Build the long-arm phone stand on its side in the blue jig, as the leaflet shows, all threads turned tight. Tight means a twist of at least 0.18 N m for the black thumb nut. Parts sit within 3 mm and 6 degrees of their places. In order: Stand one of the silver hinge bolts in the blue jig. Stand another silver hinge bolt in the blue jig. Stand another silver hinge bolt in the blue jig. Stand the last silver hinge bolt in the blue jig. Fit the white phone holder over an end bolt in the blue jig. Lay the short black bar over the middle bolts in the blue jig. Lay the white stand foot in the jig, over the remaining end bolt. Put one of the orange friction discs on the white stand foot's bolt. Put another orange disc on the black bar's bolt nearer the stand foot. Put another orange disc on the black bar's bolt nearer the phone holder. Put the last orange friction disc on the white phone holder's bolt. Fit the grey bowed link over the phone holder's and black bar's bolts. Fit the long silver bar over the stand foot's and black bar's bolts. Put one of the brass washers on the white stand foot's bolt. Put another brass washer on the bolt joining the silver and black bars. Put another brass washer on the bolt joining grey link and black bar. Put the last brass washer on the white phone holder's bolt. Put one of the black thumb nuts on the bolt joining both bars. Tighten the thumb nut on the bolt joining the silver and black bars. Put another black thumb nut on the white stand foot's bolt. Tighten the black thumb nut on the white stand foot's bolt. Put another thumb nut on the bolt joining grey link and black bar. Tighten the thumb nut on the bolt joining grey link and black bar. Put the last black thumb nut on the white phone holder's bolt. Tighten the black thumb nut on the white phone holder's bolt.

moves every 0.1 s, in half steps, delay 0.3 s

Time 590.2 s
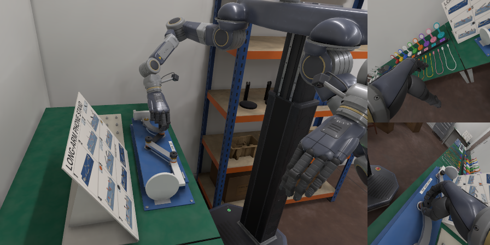C528 R486630485500600500526500404020t515528624i524563625m506564625r490542556l478542551e498547576 L568584356500600500587500550096t515512623i521394624m504394625r487393622l472396602e630596383

Rt500502500i500499500m500499500e485456481
R501498501500490500500t500499500i500501500m500501500
R501500501501458501500t500498500i500503500m500503500e512560516
R501500501500438500500t500497500i500504500m500504500
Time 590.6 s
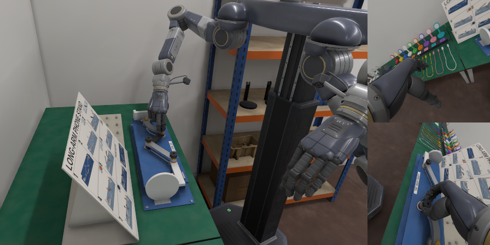C528 R486630485500600500493500400021t515528624i524563625m506564625r490543556l478542551e497535574 L568584355500600500587500550096t515512623i521394624m504394625r487393622l472396602e630596383

R501498501499426499500t500496500i500506500m500505500r500499501l500500501
R503498500499410499500r500498504l500498504
R503500500500396500500r500499504l501497504
R501500501500392500500m501501500r500499507l500499503
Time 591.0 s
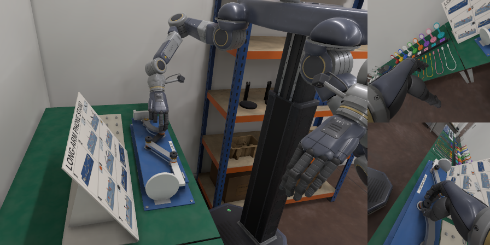C528 R486630485500600500535500406029t515524624i524568625m506569625r490542556l478542551e497548575 L568584356500600500587500550096t515512623i521394624m504394625r487393622l472396602e630596383

R501500501500392500500i499501500l500500502e440510417
R503498503500394500500r500500504l500500502
R503498503501394501500m500501500r500500502
R500500503501392501500r500500502l500500502
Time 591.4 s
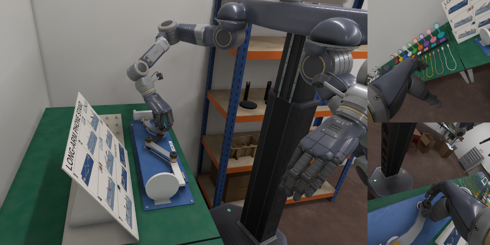C528 R486630485500600499592500461033t515523624i524571625m506571625r490540563l478540555e484552559 L567584355500600500587500550096t515512623i521394624m504394625r487393622l472396602e630596383

R501500501500392500500
R501500501500394500500l501500502
R500500503500394500500t500505500i500496500m500495500l501499502
R500498503500394500500
